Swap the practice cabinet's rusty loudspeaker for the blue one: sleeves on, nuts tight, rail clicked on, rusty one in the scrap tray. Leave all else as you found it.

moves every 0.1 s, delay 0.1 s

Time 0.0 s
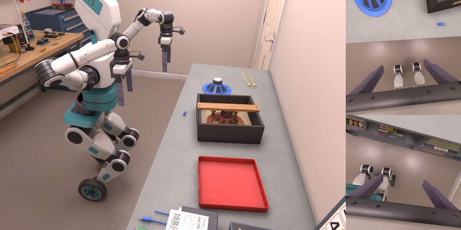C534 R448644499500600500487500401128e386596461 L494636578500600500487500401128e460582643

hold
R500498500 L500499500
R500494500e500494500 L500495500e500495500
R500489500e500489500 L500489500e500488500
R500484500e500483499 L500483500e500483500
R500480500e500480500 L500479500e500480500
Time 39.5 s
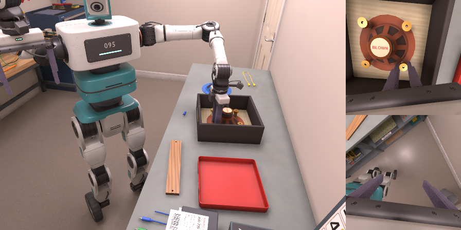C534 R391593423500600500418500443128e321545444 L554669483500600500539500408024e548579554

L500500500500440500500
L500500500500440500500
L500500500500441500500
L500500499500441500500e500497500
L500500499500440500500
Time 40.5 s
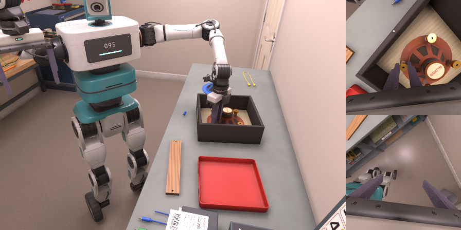C534 R391593423500600500418500443128e321545444 L554669483500600500548500587024e548578554

L500500500500440500500
L501500500500440500500
L501500500500441500500
L501500500500441500500
L500500500500442500500e500497499
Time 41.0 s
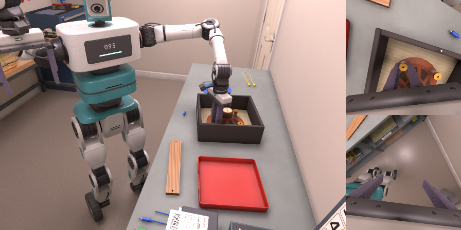C534 R391592423500600500418500443128e321546444 L554669483500600500434500575024e548577554

L500500500500453500500
L500500500500468500510
hold
L500500500500504500500
L500500500500528500500
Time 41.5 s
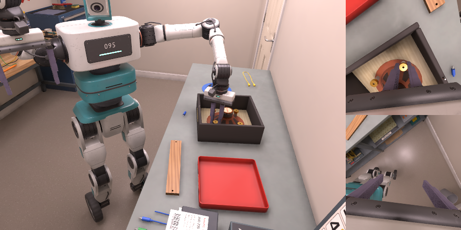C534 R391593423500600500418500443128e321545444 L554668483500600500412500548035e548576554

L500500501500549500500e500501500
L500500500500558500500
L500500500500559500500
L500500500500559500500e500500501
L500500500500560500500
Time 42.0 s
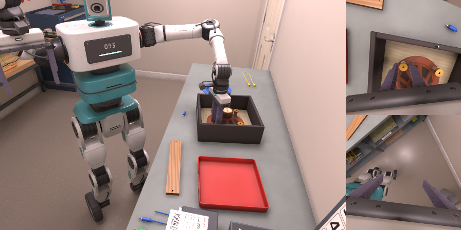C534 R391592423500600500418500443128e321545444 L554669483500600500495500600034e548577554

L500500499500560500500
L500500500500559500500
L501500500499559500500e500500502
L500500501500560500500
L500500500500560500500
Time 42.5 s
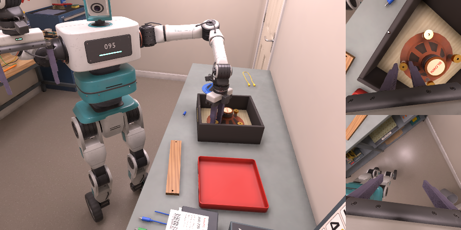C534 R391592423500600500418500443128e321545444 L554668483500600500588500548034e548578554

L500500500500559500500
L501500501500559500500e500500501
L500500500500560500500
L499500499500560500500
L500500500500559500500
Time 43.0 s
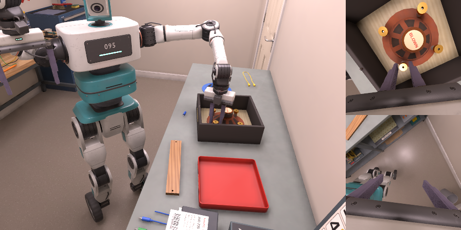C534 R391593423500600500418500443128e321545444 L554668483500600500581500442034e548579554

L500500501500559500500e500500501
L500500500500560500500
L500500499500560500500
L500501500500559500500
L500500500500559500500e500500499
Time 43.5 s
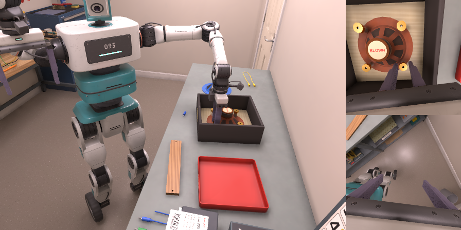C534 R391593423500600500418500443128e321545444 L554669483500600500472500404034e548580555

L500500500500559500500
L500499500500552500500
L500500500500543499479
L500500500500528499500
L500500500500514500500
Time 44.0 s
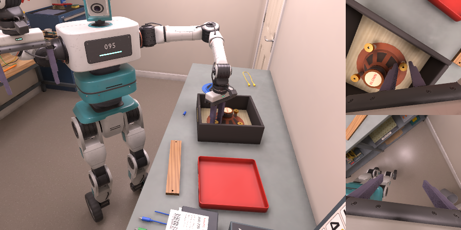C534 R391592423500600500418500443128e321545444 L554668483501600500414500448034e548581555

hold
hold
hold
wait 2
L500501500500489500500e500497497
L500501500500475500500
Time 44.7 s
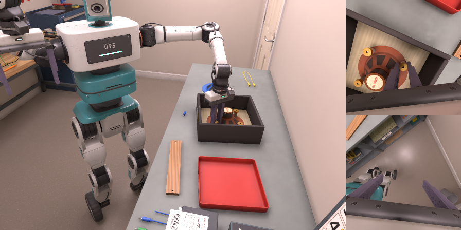C534 R391592423500600500418500443128e321545444 L554668483500600500415500447024e548580555

L500501500500459500500
L500501500500447501500
L500500500500442501500e500499498
L500500500500441500500
L500501500500440500500
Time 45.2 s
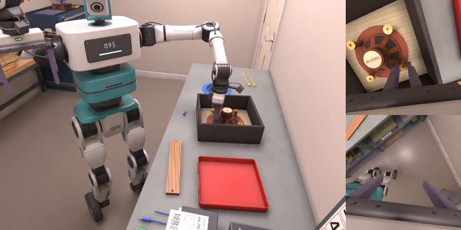C534 R391592423500600500418500443128e321545444 L554668483501600500494500400024e548580555

L500501500500440501500e499496498
L500501500500440500500
L500501500500440500500
L500500500499441500500
L500500500499441500500
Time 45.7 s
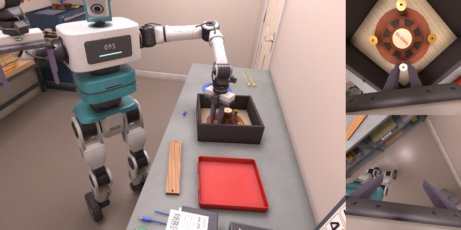C534 R391592423500600500418500443128e321546444 L554668483500600500588500452024e548579554

L500500499500440500500e500498499
L500500499500440500500
L500500499499440500500
L500501499499440500500e500498500
L500501499500441500500
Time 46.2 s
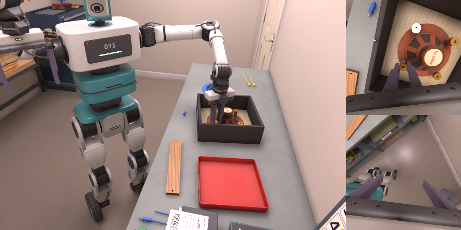C534 R391592423500600500418500443128e321545444 L554668483500600500581500558024e548578554

L500500499500441500500
L500500500499440500500e499496500
L500500500500440500500
L500500500500441500500
L501499500500441500500
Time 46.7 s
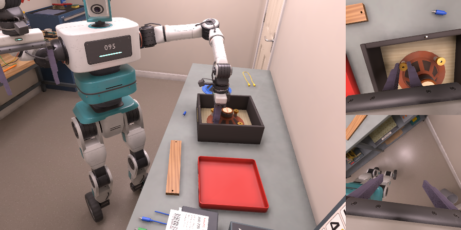C534 R391592423500600500418500443128e321546444 L554668483500600500473500596024e548577554

L501499500500440500500
L500499500500442500500
L500499500500454500500e500496499
L500498500500468500500
L500499500500483500500
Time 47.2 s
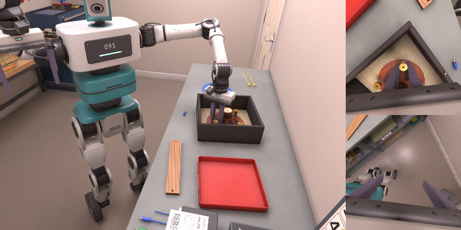C534 R391592423500600500418500443128e321545444 L554667483500600500412500547024e548575554

hold
L500500500500499500500
hold
hold
L500486500
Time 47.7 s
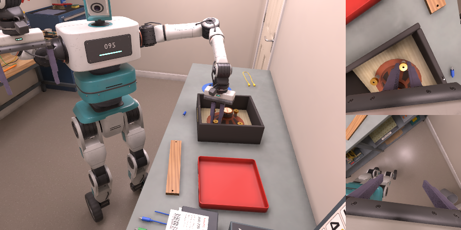C534 R391593423500600500418500443128e321545444 L554667483500600500409500542024e548576554

L499471499500503500500
L495460494500517500500
L490457487501534500500
L483468478501545500500e496486480
L477483471500551500500e495489471
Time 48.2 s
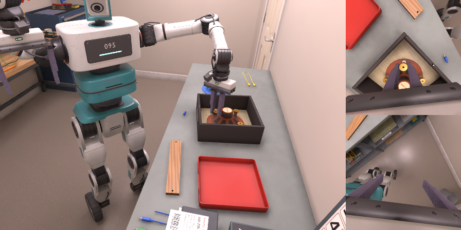C534 R391593423500600500418500443128e321545444 L549649476500600500444500583024e547569551

L474494467500554500500
L474498466500554500500
L474501466500554500500
L474501466499554500500
L475504467499554500500
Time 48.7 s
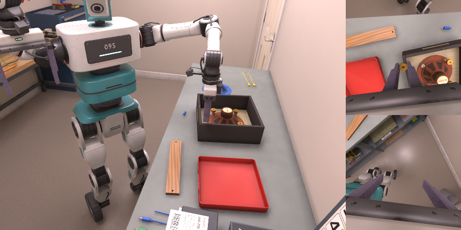C534 R391592423500600500418500443128e321545444 L536648459500600501532499595024e543569532

L476509469499554500500e489505469
L480520475499554500500
L486531482500553500500
L493541490500552500500
L498546496499548500500
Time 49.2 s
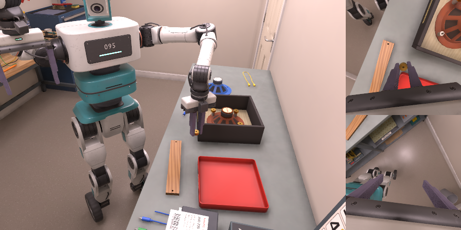C534 R391593423500600500418500443128e321545444 L527661447500600501597500524024e539577519

L500544500499531501500
L500537501500514500500
L500526500500505500500
L500515500
L500506500
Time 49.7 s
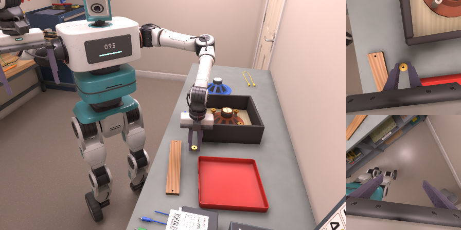C534 R391593423500600500418500443128e321545444 L527679447500600501600500493024e538587517

L500501500499499500510
L500500500
L501501500500500500500
hold
hold
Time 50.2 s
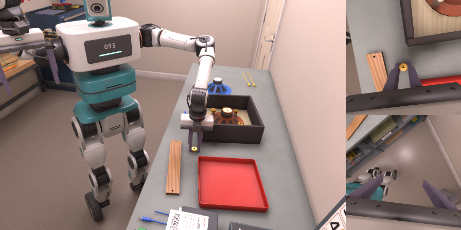C534 R391593423500600500418500443128e321545444 L527679447500600500600500494034e538587517

hold
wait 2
L499486500
L499470500500502500500
L500453500500511500500e502474506
L503445502500521500500
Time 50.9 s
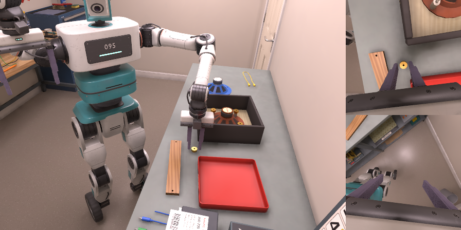C534 R391593423500600500418500443128e321545444 L527671447500600500600500491034e539581519

L513445508500532500500
L525454516501540500500
L540473524501543500500
L550490529501543500500
L554499531500544500500
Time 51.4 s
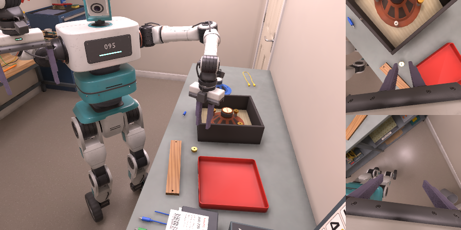C534 R391593423500600500418500443128e321545444 L540648455500600500572500431034e544574532

L554501532500544500500
L554500532500544499500
L553500532501544499500e504501522
L552502532501541499500
L549504529500536499500
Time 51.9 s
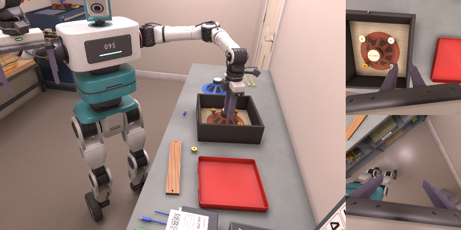C534 R391593423500600500418500443128e321546444 L569648473500600500499500400034e547577545

L537510522500523500500
L523514513501511499500
L510509505501504499500
L503503501
L500500500
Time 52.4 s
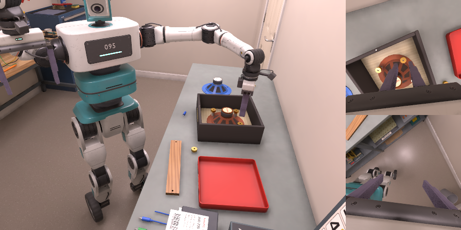C534 R391593423500600500418500443128e321546444 L583652481500600500470500405034e548580547

hold
L500502500500502500500
L500514499500510500500
L499528499500518500500
L500534500500523500500
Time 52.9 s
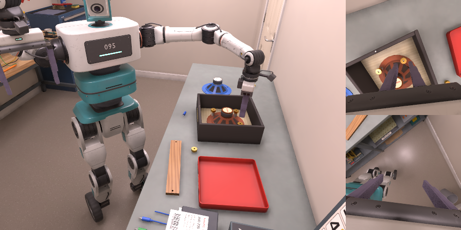C534 R391593423500600500418500443128e321546444 L583658481500600501456500410034e548582547

L500532500499523500500
L500522500499515500500
L500512500
L500506500500501499500
L500503500500500499479
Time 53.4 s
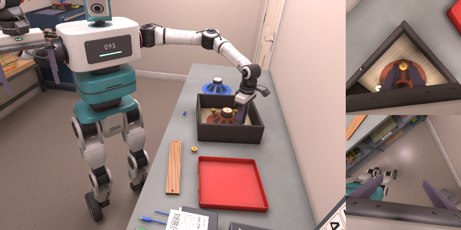C534 R391593423500600500418500443128e321546444 L583669481500600500437500422034e548587546

hold
L500501500
hold
hold
hold
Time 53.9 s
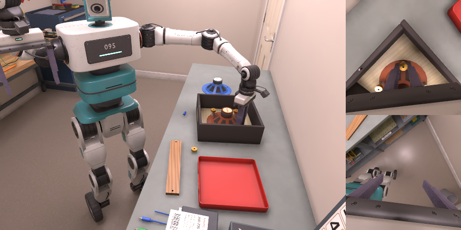C534 R391593423500600500418500443128e321546444 L583669481501600500437500422025e548587546

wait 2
L500501500500488500500
L500501500500474500500
L500501500500459500500e501497499
L500501500500447501500
L500501500500442501500
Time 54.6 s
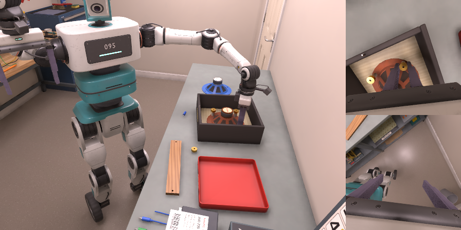C534 R391592423500600500418500443128e321545444 L583669481500600500489500401025e548586546

L500501500500441500500
L500501500500440500500
L500501500500440500500e500497500
L500501500500440500500
L500501500500440500500
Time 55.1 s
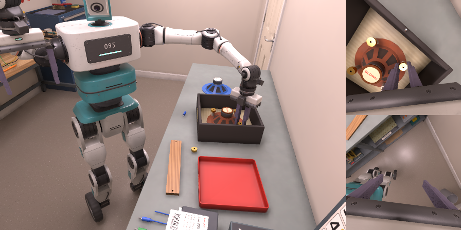C534 R391592423500600500418500443128e321545444 L583669481500600501585500447025e548585545

L500501500500441500500
L500501500500441500500
Re500500501 L500501500500440500500e500496501
L500501500500440500500
L500501500500441500500
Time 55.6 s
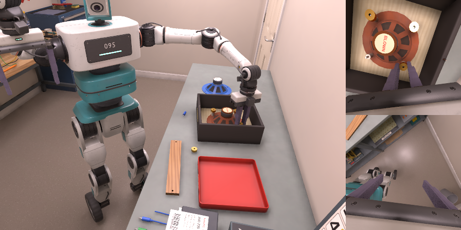C534 R391593423500600500418500443128e321545444 L583669481500600500585500553025e548584545

L500501500500441500500
L500501500500440500500
L500501500500440500500e499496501
L500501500500440500500
L500501500500441500500
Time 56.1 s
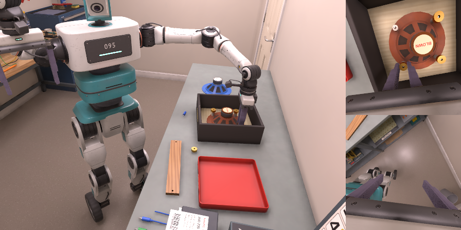C534 R391593423500600500418500443128e321545444 L583669481500600500478500597025e548583545

L500501500500441500500
L500501500500440500500
L500501500500440500500
L500501500500443500500e499495500
L500501500500454500500
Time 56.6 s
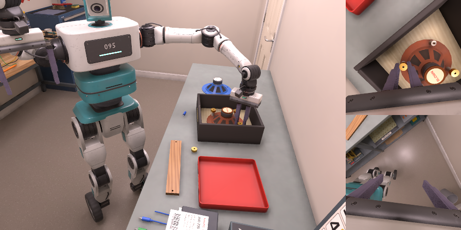C534 R391593423500600500418500443128e321545444 L583669481500600500406500534025e548582545

L500501500500468500510
hold
L500501500500503500500
L500501500500528500500
L500501500500549500500
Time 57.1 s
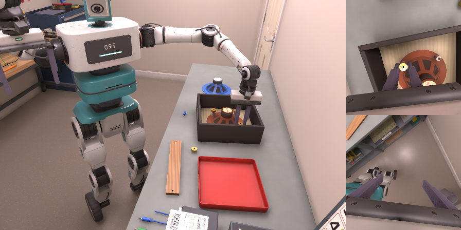C534 R391593423500600500418500443128e321545444 L583669481500600500403500524035e548582545

L500499500500558500500
L500499500500559500500
L500500499500560499500
L500500500500560499500e500498501
L500500500500559500500
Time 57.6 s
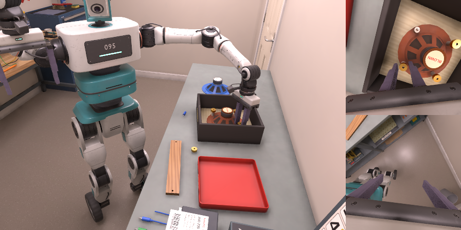C534 R391592423500600500418500443128e321545444 L583669481500600500479500598035e548583545

L500500499500559500500
L500501500500560500500
L500499500500560500500
L500500500500559500500
L500500500500559500500
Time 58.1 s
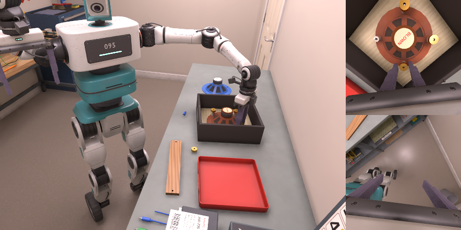C534 R391593423500600500418500443128e321545444 L583669481500600500578500562035e548585545

L501500500500560500500
L501500500500560500500e499499500
L500500501500559500500
L500500500500559500500
L500500500500560500500
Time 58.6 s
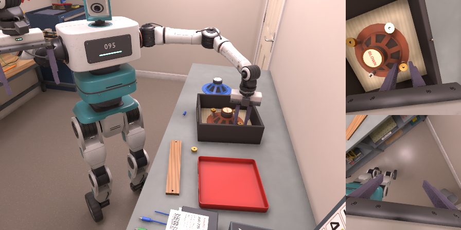C534 R391593423500600500418500443128e321545444 L583669481500600500585500447035e548585546

L500500500500560500500
L500500500500559500500
L500500500500559500500
L500500500500560500500e500499500
L500501500501559500500
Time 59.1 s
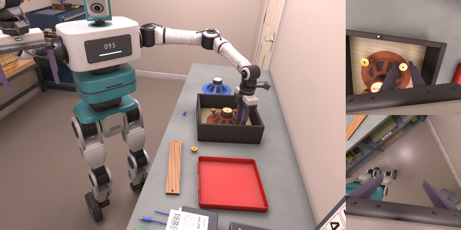C534 R391592423500600500418500443128e321545444 L583669481500600500500500400035e548586546

L500500500500552499500
L500500500500543500479
L500500500500527500500
L500500500500513500500
L500500500500505500500
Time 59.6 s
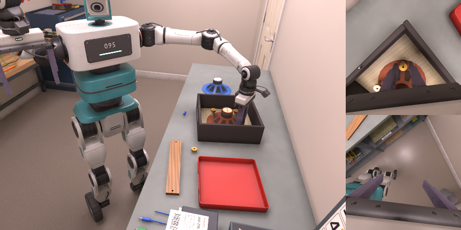C534 R391593423500600500418500443128e321545444 L583669481500600500438500421031e548587546

L500500500
hold
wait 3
L500500500500488500500
L500500500500475500500
L500500500500460500500
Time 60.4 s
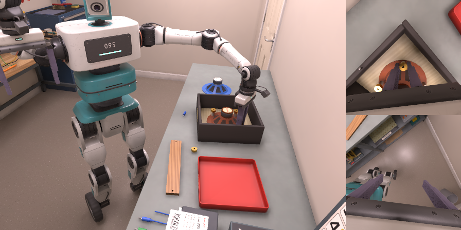C534 R391593423500600500418500443128e321545444 L583669481500600500447500415024e548587546

Re500500501 L500500500500447500500e500496498
L500500500500441500500
L500500500500441500500
L500500500500441500500
L500500500500440500500
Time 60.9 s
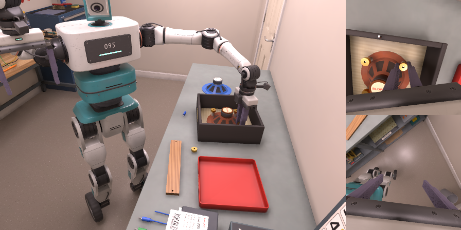C534 R391593423500600500418500443128e321545444 L583669481500600500543500410024e548586546

L500500500500440500500
L500500500500440500500e499497499
L500500500500440500500
L500500500500441500500
L500500500500441500500
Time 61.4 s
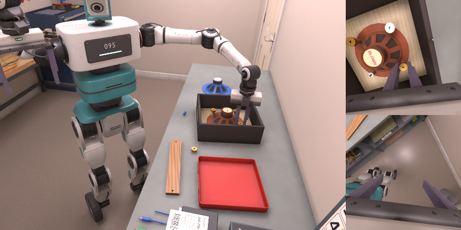C534 R391593423500600500418500443128e321545444 L583669481500600501600500500024e548585545

L500500500499440500500e500497500
L500500500499440500500
L500500500500441500500
L500500500500441500500
L500500500500440500500
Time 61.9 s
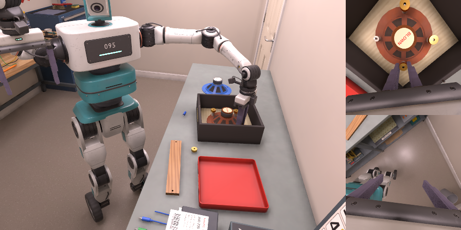C534 R391593423500600500418500443128e321545444 L583669481500600500544500590024e548584545

L500500500500440500500e499496500
L500500500499440500500
L500500500499440500500
L500500500500441500500
L500500500500441500500
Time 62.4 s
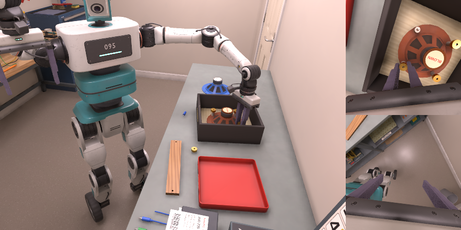C534 R391592423500600500418500443128e321545444 L583669481500600500438500578024e548583545

L500500500500442500500e499495500
L500500500500453500500
L500500500500468500510
hold
L500500500500504500500
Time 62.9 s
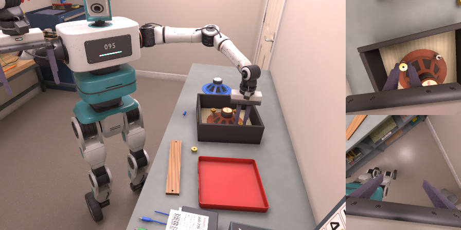C534 R391593423500600500418500443128e321545444 L583669481500600500400500506026e548582544

L500500500500528500500
L500500500500549500500
L500500500500558500500
L500500500500559500500
L500500500500559500500
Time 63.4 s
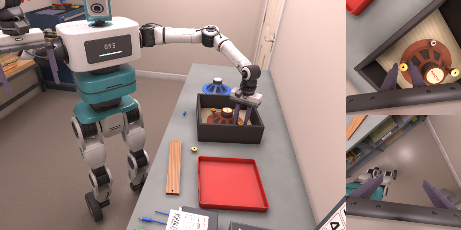C534 R391593423500600500418500443128e321545444 L583669481500600500430500571034e548583545

L500500500500560500500e499499502
L500500500500560500500
L500499499500559500500
L500500500500559500500
L500500500500560500500
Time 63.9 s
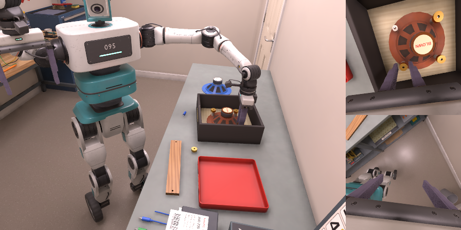C534 R391593423500600500418500443128e321545444 L583669481500600500533500594034e548584545

L500500500500560500500
L500500500500559500500e500500501
L500501500500559500500
L500500500500560500500
L500500500500560500500
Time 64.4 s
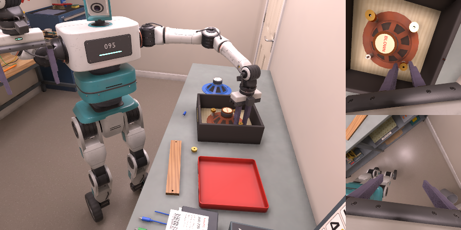C534 R391593423500600500418500443128e321545444 L583669481500600500599500511034e548585545

L500500500500559500500
L500500501500559500500e499500499
L500500501500560500500
L500500500500560500500
L500501500501559500500
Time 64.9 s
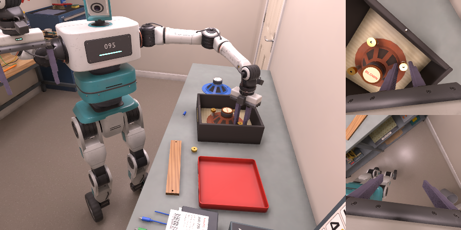C534 R391593423500600500418500443128e321545444 L583669481501600500553499415034e548586546

L500500500501559500500
L500500499500558500500
L500500500500552500500
Re500501500 L500500500500543500479e500498499
L500500500500528500500
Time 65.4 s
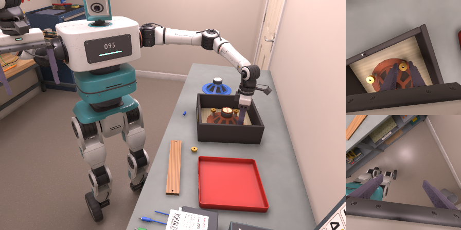C534 R391593423500600500418500443128e321545444 L583669481500600500454500411034e548586546

L500500500500514500500
L500500500500505500500
hold
hold
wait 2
L500500500500488500500
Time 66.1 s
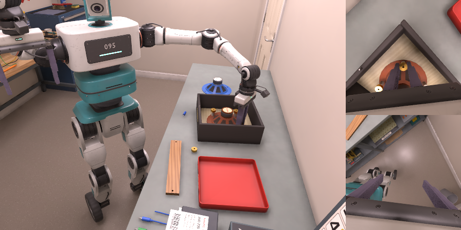C534 R391593423500600500418500443128e321545444 L583669481500600500437500422024e548586546

L500500500500475500500
L500500500500460500500
L500499500500447500500
L500499500500441500500
L500499500500440500500e500497499
